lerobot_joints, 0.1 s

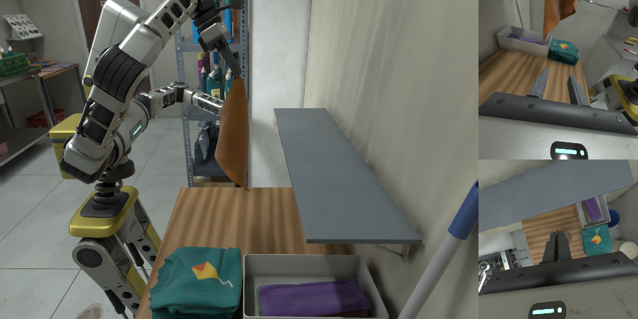R joints 145 20 -92 74 -70 105 58, 432 -93 1397, 49 -4 -87, -7 -100 1, 4. L joints 85 76 -96 108 -18 55 -92, 391 167 1073, 0 -96 -28, -100 0 0, 39. Torso joints 443. Base. Camera 462 -931 1559, -3 89 -45, 100 3 -1
{"right_j1.pos": 145.3, "right_j2.pos": 19.8, "right_j3.pos": -92.4, "right_j4.pos": 73.6, "right_j5.pos": -69.7, "right_j6.pos": 104.8, "right_j7.pos": 58.4, "right_grip.pos": 3, "left_j1.pos": 84.6, "left_j2.pos": 75.5, "left_j3.pos": -96.1, "left_j4.pos": 108.2, "left_j5.pos": -17.6, "left_j6.pos": 55.3, "left_j7.pos": -91.6, "left_grip.pos": 35, "t1.pos": 442.8, "forward.pos": 0.0, "left.pos": 0.0, "turn_left.pos": 0.0}

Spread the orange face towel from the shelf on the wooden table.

{"right_j1.pos": 144.3, "right_j2.pos": 20.1, "right_j3.pos": -92.4, "right_j4.pos": 76.3, "right_j5.pos": -66.5, "right_j6.pos": 105.0, "right_j7.pos": 60.4, "right_grip.pos": 0, "left_j1.pos": 84.6, "left_j2.pos": 75.5, "left_j3.pos": -96.1, "left_j4.pos": 108.2, "left_j5.pos": -17.5, "left_j6.pos": 55.3, "left_j7.pos": -91.6, "left_grip.pos": 35, "t1.pos": 442.8, "forward.pos": 0.0, "left.pos": 0.0, "turn_left.pos": 0.0}
